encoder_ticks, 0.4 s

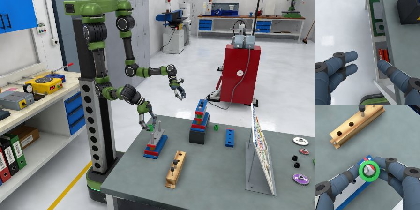R joints 35 0 111 39 -80 83, 521 -453 1047, 42 -34 -84, -59 -80 2, 19, tips 0 -17 145, 12 17 146, -12 21 147. L joints 1 -1 101 47 -79 66, 572 134 990, 56 -10 -82, -18 -98 0, 32, tips 0 25 145, 12 -24 147, -12 -23 146. Torso joints 783. Base. Camera 943 -1574 1760, -29 85 -43, 95 31 -1
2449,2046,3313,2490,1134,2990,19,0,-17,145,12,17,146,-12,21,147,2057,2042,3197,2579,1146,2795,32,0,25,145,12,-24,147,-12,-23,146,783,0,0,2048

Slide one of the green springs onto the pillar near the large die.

2445,2048,3288,2510,1138,2951,5,0,-8,142,12,10,144,-12,11,144,2057,2041,3197,2579,1146,2795,31,0,25,145,12,-24,147,-12,-24,146,783,0,0,2048
